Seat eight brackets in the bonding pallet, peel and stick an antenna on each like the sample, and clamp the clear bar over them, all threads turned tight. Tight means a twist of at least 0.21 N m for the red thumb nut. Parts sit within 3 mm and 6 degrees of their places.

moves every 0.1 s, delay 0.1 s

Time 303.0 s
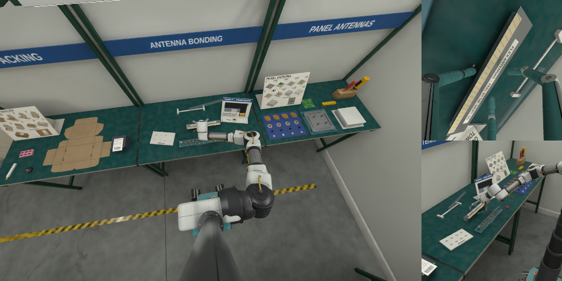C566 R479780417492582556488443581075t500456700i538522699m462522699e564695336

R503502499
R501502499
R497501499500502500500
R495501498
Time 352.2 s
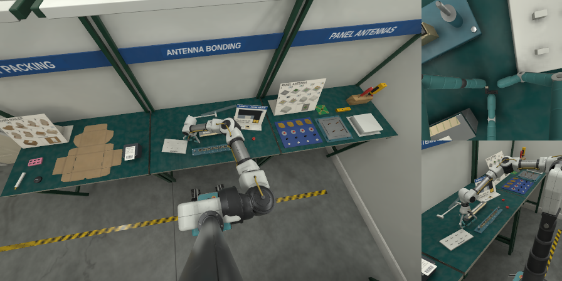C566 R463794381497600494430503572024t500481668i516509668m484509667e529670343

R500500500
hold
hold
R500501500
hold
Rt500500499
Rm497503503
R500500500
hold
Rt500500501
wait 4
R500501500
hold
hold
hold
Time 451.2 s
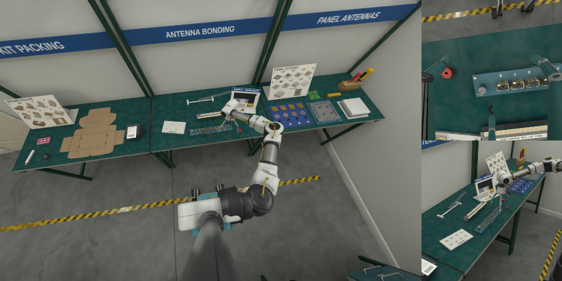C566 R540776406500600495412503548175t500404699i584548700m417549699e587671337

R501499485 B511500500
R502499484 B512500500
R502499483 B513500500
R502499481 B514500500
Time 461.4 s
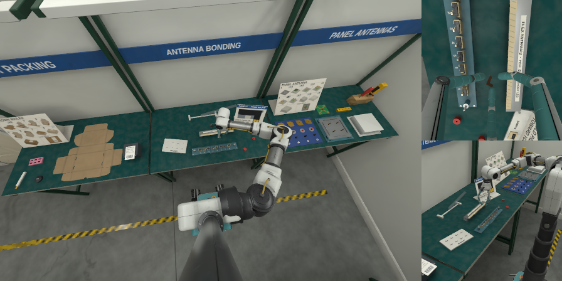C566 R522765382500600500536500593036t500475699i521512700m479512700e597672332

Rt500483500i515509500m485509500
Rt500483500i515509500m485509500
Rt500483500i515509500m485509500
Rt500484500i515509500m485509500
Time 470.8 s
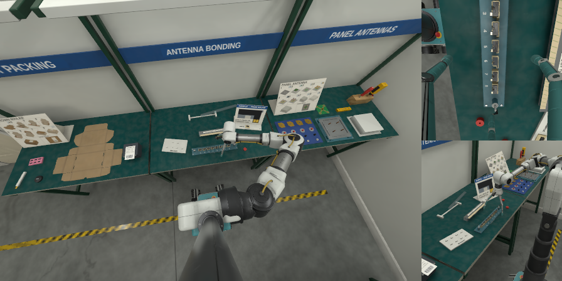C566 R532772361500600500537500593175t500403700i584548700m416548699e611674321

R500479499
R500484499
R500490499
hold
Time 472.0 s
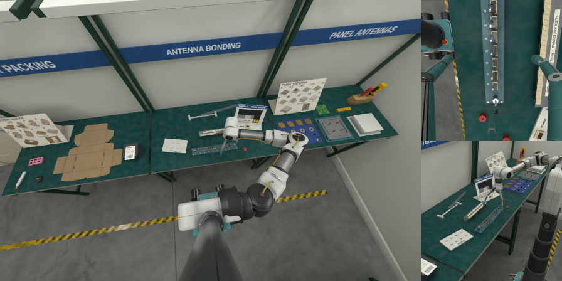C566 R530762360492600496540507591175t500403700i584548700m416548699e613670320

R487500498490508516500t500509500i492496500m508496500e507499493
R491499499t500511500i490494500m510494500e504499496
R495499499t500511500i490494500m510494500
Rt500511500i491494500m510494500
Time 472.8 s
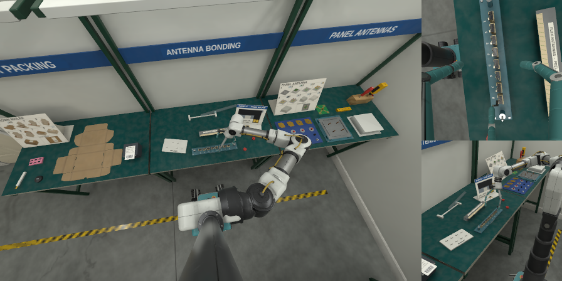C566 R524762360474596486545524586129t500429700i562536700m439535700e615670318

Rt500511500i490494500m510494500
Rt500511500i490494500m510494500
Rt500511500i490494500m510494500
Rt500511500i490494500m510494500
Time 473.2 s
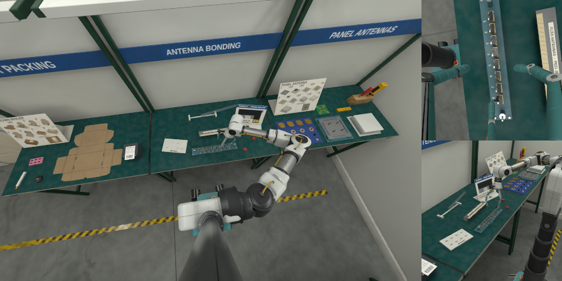C566 R524762360475596486545524586099t500444700i549528700m452528700e615670318

Rt500511500i490494500m510494500
Rt500512500i490494500m510494500
Rt500512500i490494500m511494500
Rt500512500i489494500m511494500
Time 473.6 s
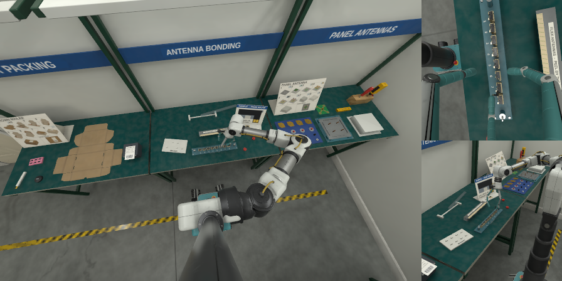C566 R524762360475596486545524586069t500459700i536521700m465520700e615670318

Rt500513500i489494500m511494500
Rt500513500i489494500m511494500
Rt500513500i489493500m511494500
Rt500512500i489493500m511494500
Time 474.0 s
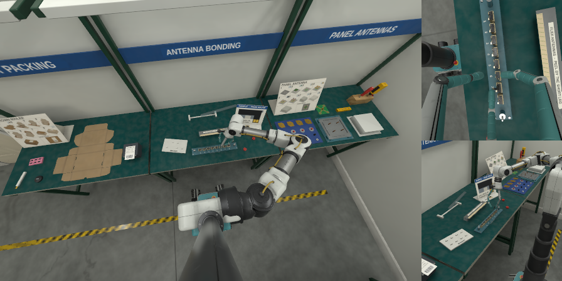C566 R524762360475596486545524586036t500476700i522513700m479512700e615670318

Rt500506500i495497500m505497500
Rt500504500i495497500m504498500
Rt500506498i493496498m506496498
Rt500501500i498499500m502499500
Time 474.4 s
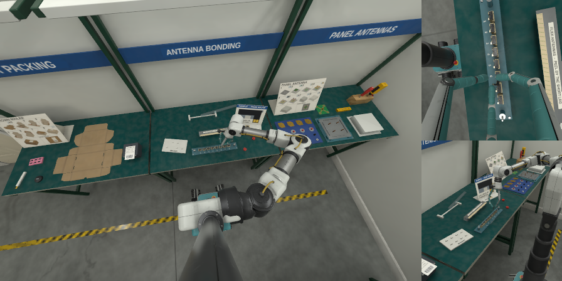C566 R524762360475596486545524586017t500486700i513508700m487508700e615670318

Rt500499500
Ri502501501m498501501
hold
hold
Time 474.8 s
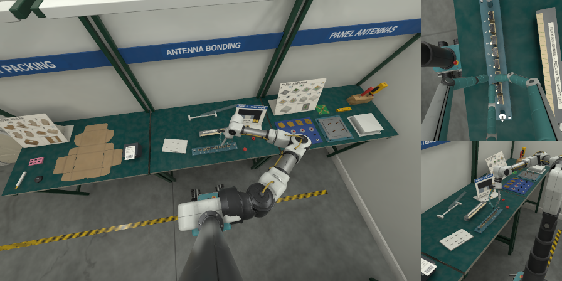C566 R524762360475596486545524586014t500486700i512507700m489507700e615670318

R495505498501496497500t500498500i502501500m498501500
R491511497502491494500
R485518496503486491500m498501500
R483520496503483490500
R486519496503486492500
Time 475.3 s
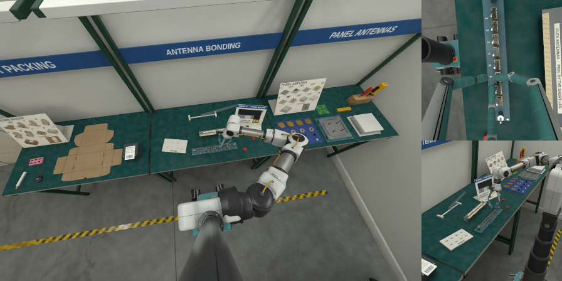C566 R523765359480597486539521590018t500484700i514508700m487508700e612672321

R492515497
R496510498
R499507499
R500504499
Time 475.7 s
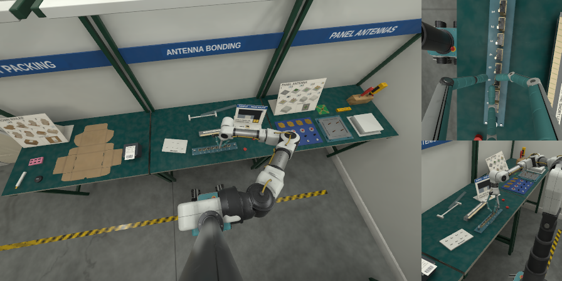C566 R520771358488598486530516594019t500484700i514508700m486508700e606674325

R502502500
R503501499
R504501500
R504501500
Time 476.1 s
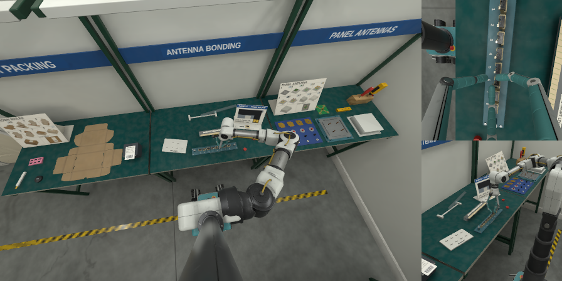C566 R521772359488598487529516594019t500484700i514508700m486508700e606675325

R504502500
R505502500
R505503499
R505504499
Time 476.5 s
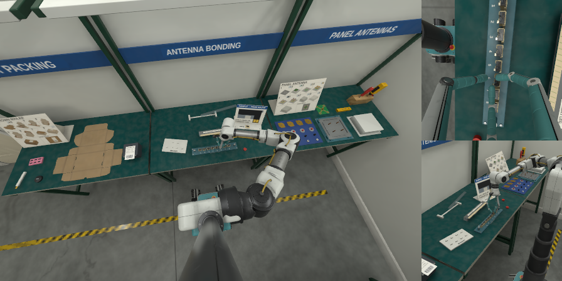C566 R522773359488598487529516594019t500484700i514508700m486508700e607675324

R504504499
R502505500
R501505500
R500505499
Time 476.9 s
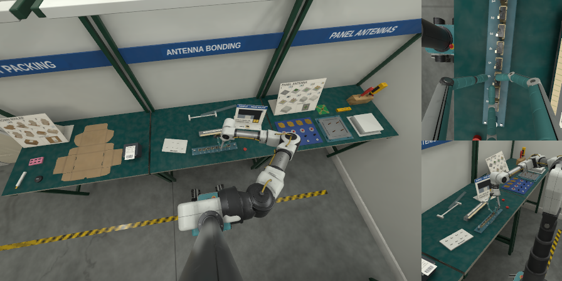C566 R524775359488598487529516594019t500484700i514508700m486508700e607676324

R499504499
R499503498
hold
R499501499
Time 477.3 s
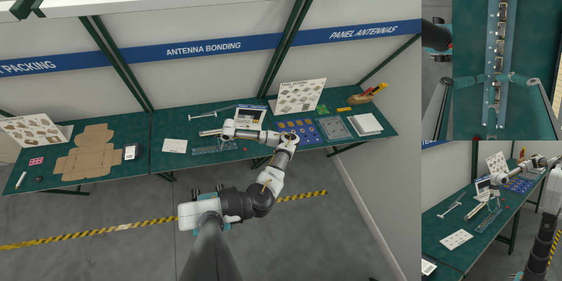C566 R524776359488598487529516594019t500484700i514508700m486508700e607677323

hold
hold
hold
hold
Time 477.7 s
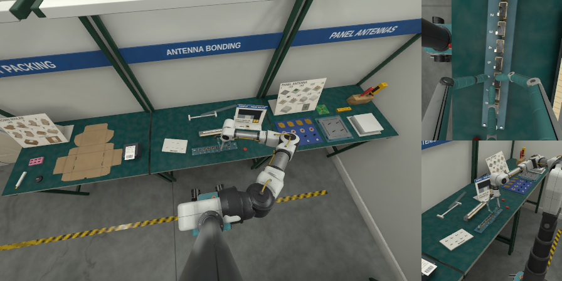C566 R524777359488598487529516594019t500484700i514508700m486508700e607677323

hold
hold
hold
hold
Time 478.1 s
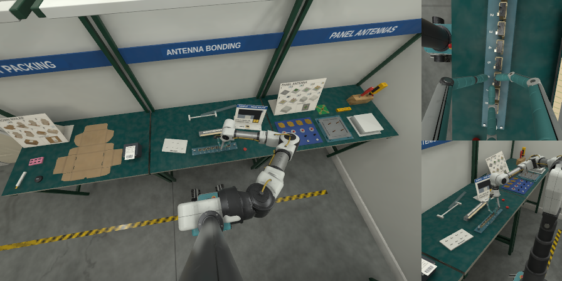C566 R524777359488598487529516594019t500484700i514508700m486508700e607677323

R498500498
R498501498
R498502498
R499502499500500499500
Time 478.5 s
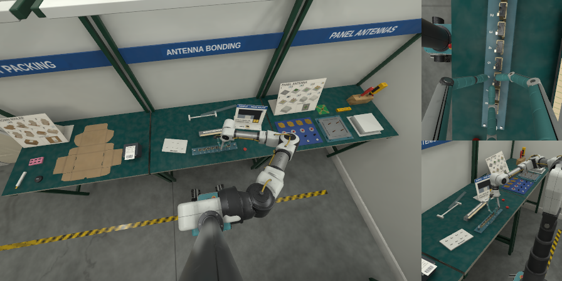C566 R524777359488598487529516594019t500484700i514508700m486508700e607677324

R499502499499500497500
R499502499498500496500
R498503499498500495500
Ri501502501
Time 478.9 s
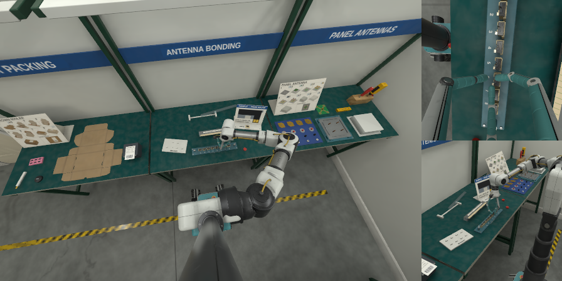C566 R524778359490599486530516594018t500484700i513507699m486508700e606677325

R499502498499500496500
R499502498498500494500i502503502
R498502498496500490500
R497502499495500486500i502503502
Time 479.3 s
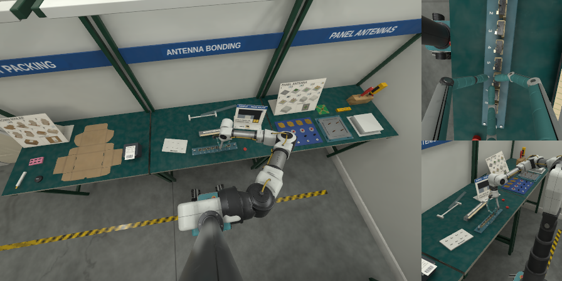C566 R523778360494599485530516594018t500484700i513507698m485508700e603677327

R496501499495500485500i503503503e468498521
R497501499495500486500i503504503
R498501498496501489500i504504503
R500500498
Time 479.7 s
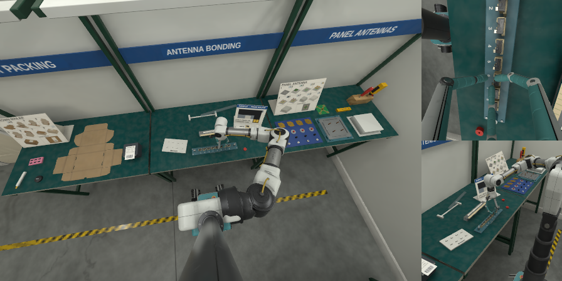C566 R523777360507598481532516593017t500484700i512507699m486508700e595677332

R501499497i505505503
R503497497
R504496497i505504502
R505493497
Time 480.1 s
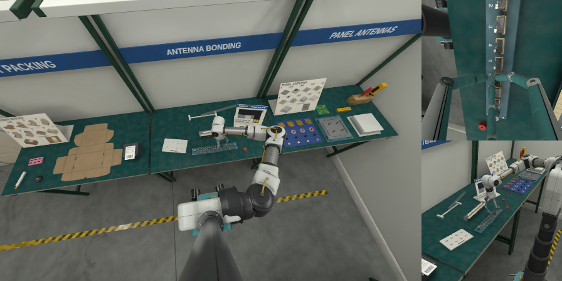C566 R524776359513597479534516593019t500484700i514508700m486508700e592676334

R506491497500500500500i502503501
R506487497501500502500i500501500
R506486496501500503500i497498499
R504488497501500503500i497497498
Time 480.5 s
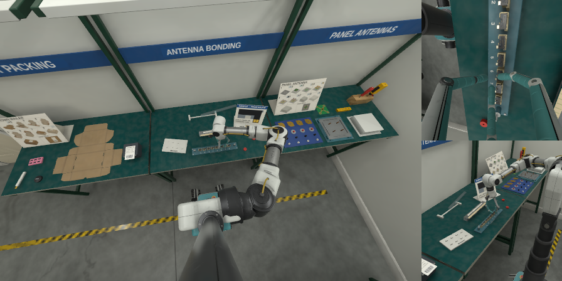C566 R526774358512597479534516593022t500484700i517511701m486508700e594675333

hold
hold
hold
hold
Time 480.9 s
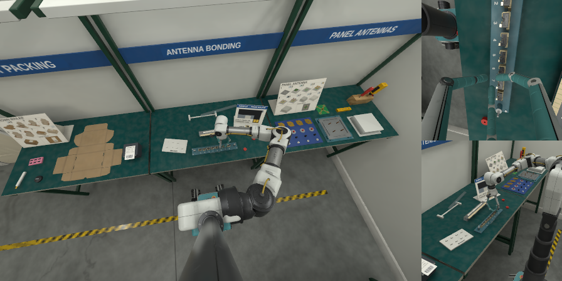C566 R526772358510597479533516593019t500484700i514508699m486508700e597674332

R499495498506500503500t500494500i505502500m496503500
R499491497512500505500t500489500i509505500m491506500
R499488496517500507500t500485500i513508500m487508500
R498487495518500508500t500484500i515509500m485508500
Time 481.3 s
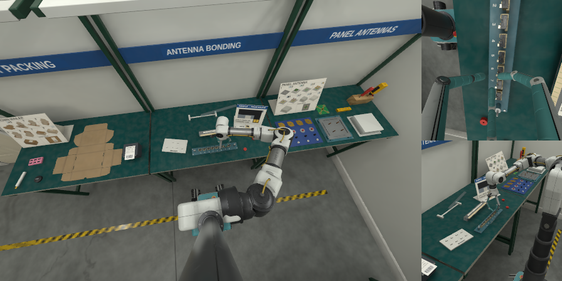C566 R526770358507599486533511594035t500476700i521512699m480512700e599673330

R498490496513500507500t500483500i515509500m485508500
hold
hold
hold
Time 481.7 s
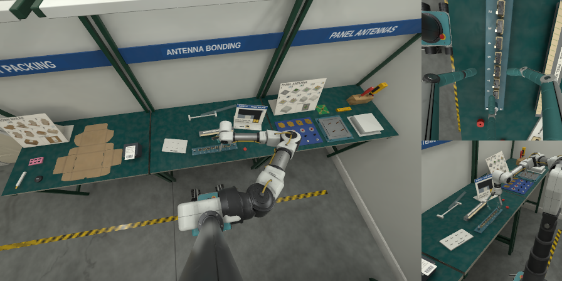C566 R525768359500600500533500595073t500457700i537521699m463521700e607673325

hold
R499498499
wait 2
R503503504506500497500
R506507510512500495500
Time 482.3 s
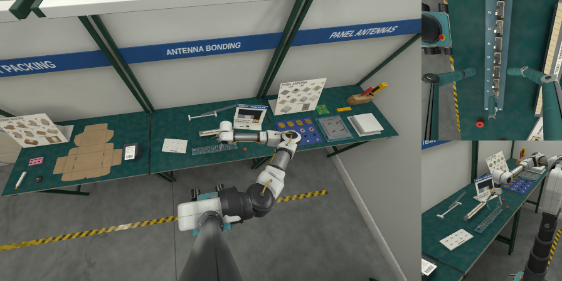C566 R525768359500600500533500595074t500456700i538522699m463521700e607673325

R509512514517500494500
R509514516519500494500e501509496
R507515512514500495500e501510496
R503515507e499508498
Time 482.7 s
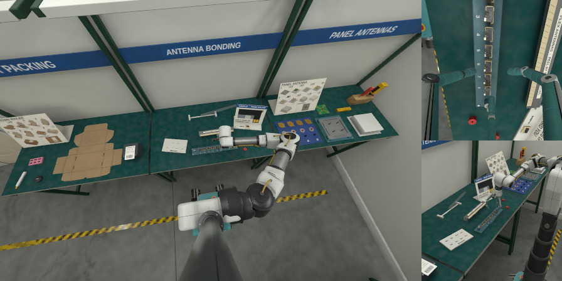C566 R528771364506598516532483593074t500456700i538522699m463521700e607675324

R501513503504500499500e499507498
R499511502
R499507501
R499504501
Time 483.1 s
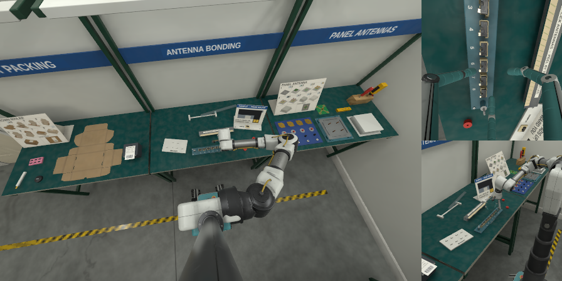C566 R529776366507597521532477592074t500456700i538522699m463521700e606678324

hold
hold
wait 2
R499499500
R499499501
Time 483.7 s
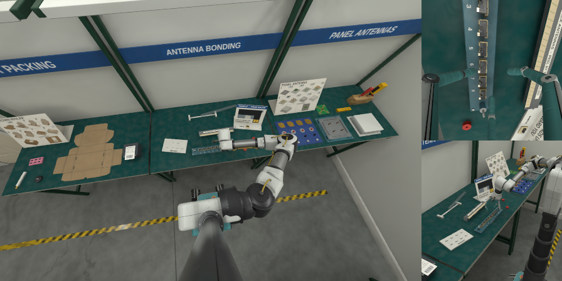C566 R529777367507597521532477592074t500456700i538522699m463521700e606678324

R499499502
hold
R499498501
hold
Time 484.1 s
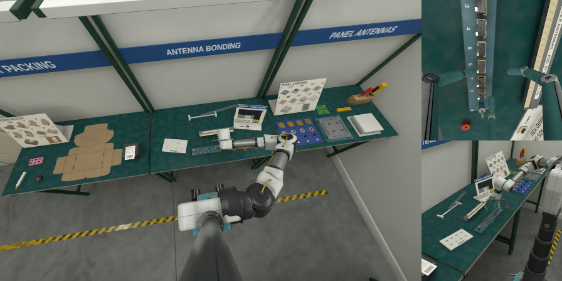C566 R529777368507597521532477592074t500456700i538522699m463521700e606678324

hold
hold
hold
R500498496t500498500i503501500m497502500
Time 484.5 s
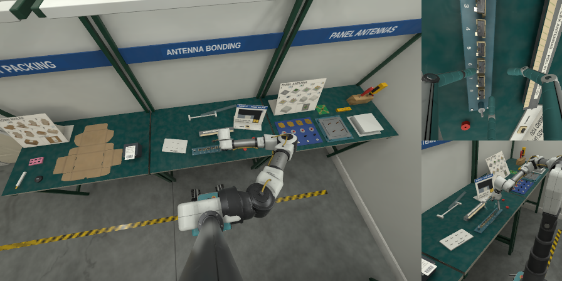C566 R529777368507597521532477592074t500456700i538522699m463521700e606678324

R500495493t500495500i505503500m495503500
R500487492t500495500m495503500
R499479496500499500500
R494476509498495500500
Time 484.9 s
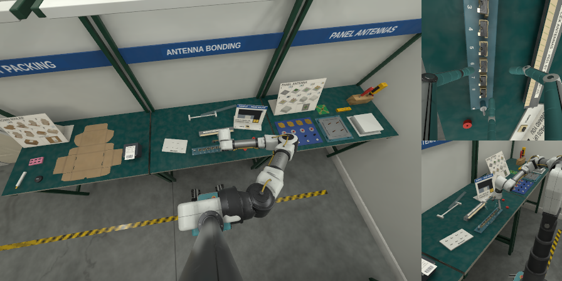C566 R529775366507597522532477592084t500451700i542524699m458524700e607678323

R488479523495490499500
R483486538492485499500e478485521
R479492547491481499500e470486525
R477497551490480500500e465489526
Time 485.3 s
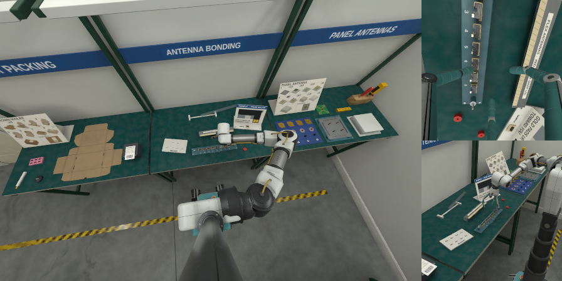C566 R526769373506598517522482596085t500451700i542525699m457525700e604674327

R477500552491479501500e462492525
R477503551491480501500
R478505550492480502500
R480506546493482502500
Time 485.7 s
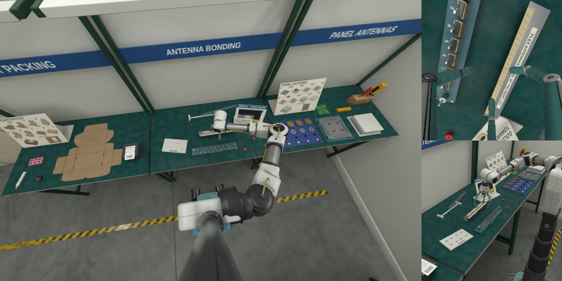C566 R519770389503600507500493600085t500451700i542525699m457525700e592671335

R483506539494484502500
R488504526496489501500
hold
R497500504
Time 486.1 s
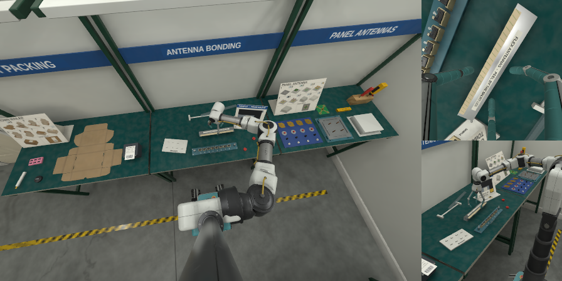C566 R514772400500600500484500599085t500451700i542525699m457525700e580672340

hold
hold
hold
R499508500
R500518500
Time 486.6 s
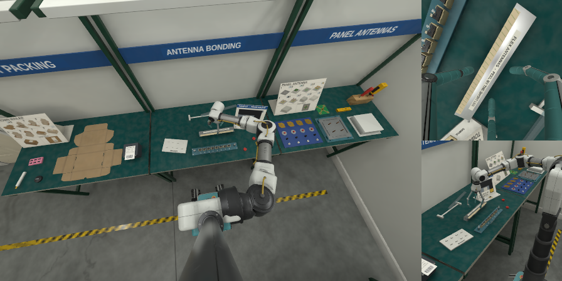C566 R514772401500600500483500599085t500451700i542525699m457525700e578673340

R500527500
R499530500
R499527499
R499523497e493511499
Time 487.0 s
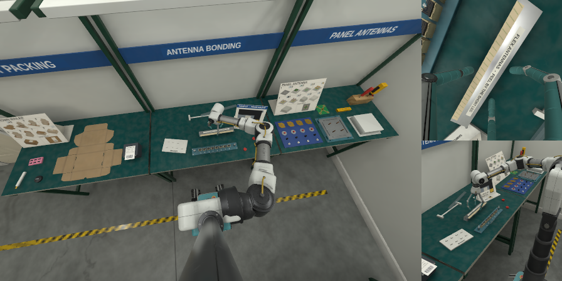C566 R514779401500600500483500599085t500451700i542525699m457525700e576676340

R500514495
R500508492
R501502489
R502500487
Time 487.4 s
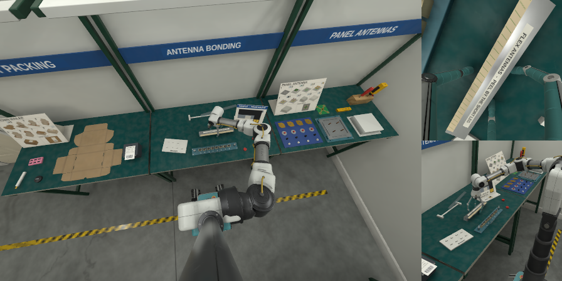C566 R514785401500600500483500599085t500451700i542525699m457525700e575679339

R502499486
R502499484
R502499483i500494500m500494500
R502499481
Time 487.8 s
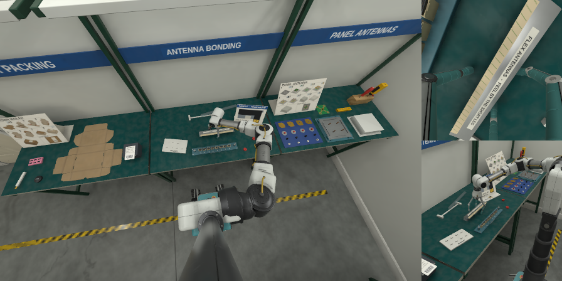C566 R515785398500600501483499599091t500451700i543532699m457532700e578679338

R502499480i499490500m501490499
R502500479i498488500m502489499
R502500479i498487500m502487499
R502499479499500500500i498486500m502486500
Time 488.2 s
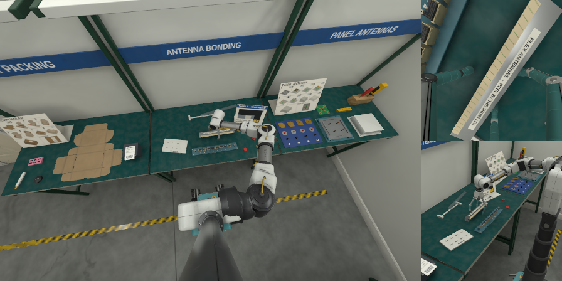C566 R515785394500600501483499599092t500451700i543533700m457533699e581679337

R503499480i498485500m502485500
R502499480i498483499m502484499
R502500483i498482499m502483499
R501500487i498481499m501482499
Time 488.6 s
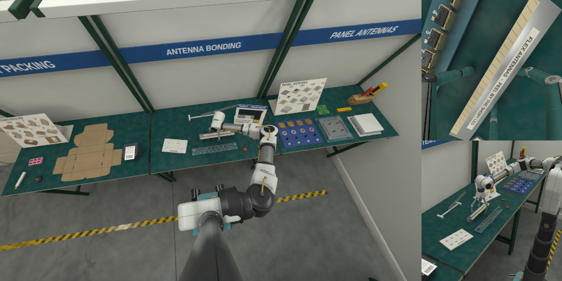C566 R516785389500600501483499599090t500451700i543531700m457530700e584679335

hold
Ri498484499m502485499
hold
hold
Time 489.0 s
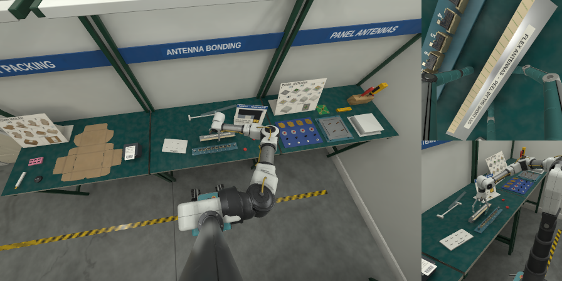C566 R516785388500600501483499599084t500451700i543522700m457522699e585679335

Ri498490499m502491499
Ri498492499m502493499
Ri498493499m502495499
Ri499495499m501496499
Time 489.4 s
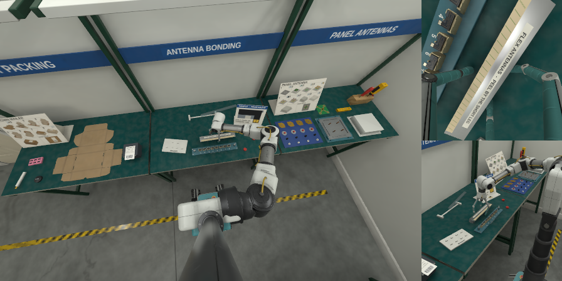C566 R516785388500600501483499599082t500451700i543519699m457519699e585679335

Ri499497499m501498500
Rm501499500
Ri499499500m501500500
Ri499500500m501501500
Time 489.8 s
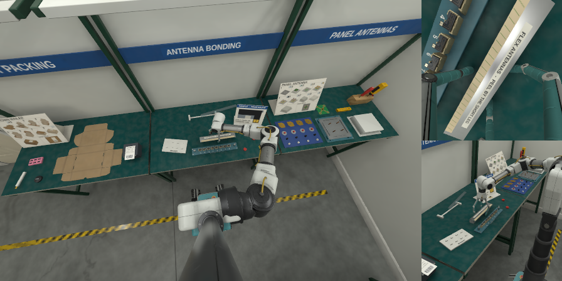C566 R516786387500600501483499599082t500451700i543518699m457519699e585679336

Ri499502500m501502500
R499498499i499503500m501503500
R499497503i500503501m499504501
R499495506i501504501
R499487506m499502500e497492504
R499478504m500501500
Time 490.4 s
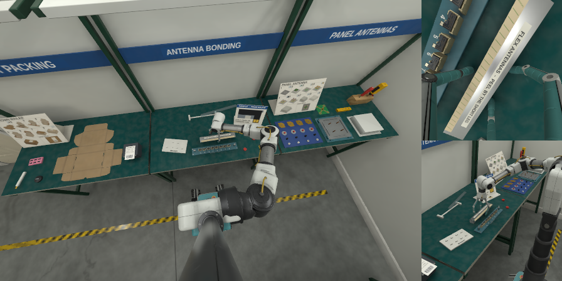C566 R516785388500600500483500599084t500451700i542523700m458523700e585679336

R499468502
R499463500
R499462499
R499466499
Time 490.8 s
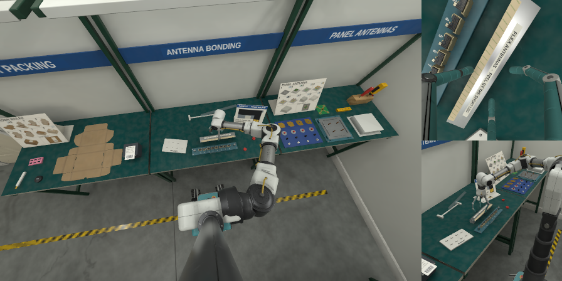C566 R516778390500600501483499599085t500450700i542524700m457524700e586675337

R499476499
hold
hold
hold
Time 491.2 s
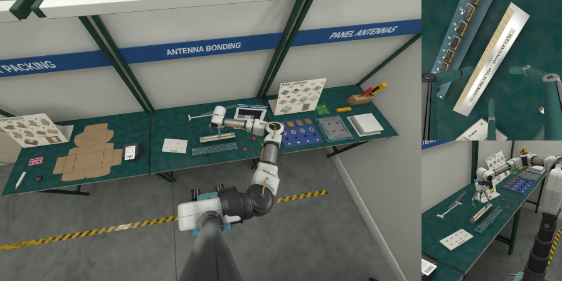C566 R516769390500600501483499599085t500450700i542524700m457524700e587671337

hold
Rt500503500i497499500m503499500
R499498499t500509500i492496500m508496500
Rt500512500i490494500m510494500
Rt500512500i490494500m510494500
